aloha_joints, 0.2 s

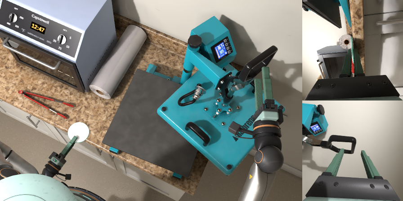R joints 145 51 -114 59 -45 39 -112, 613 -358 665, 92 38 -2, 2 1 100, 55. L joints 34 55 -117 113 -77 -91 -143, 349 226 4, 99 -11 1, 2 1 -100, 5. Torso joints 430. Camera 97 -259 1457, 37 16 -92, 44 -90 2
[0.593, 0.968, -2.047, 1.973, -1.343, -1.586, -2.493, 0.07, 2.528, 0.896, -1.981, 1.028, -0.792, 0.683, -1.953, 0.69, 0.430]

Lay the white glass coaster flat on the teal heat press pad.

[0.599, 0.983, -2.046, 2.000, -1.346, -1.584, -2.507, 0.00, 2.529, 0.897, -1.981, 1.030, -0.793, 0.682, -1.953, 0.69, 0.430]
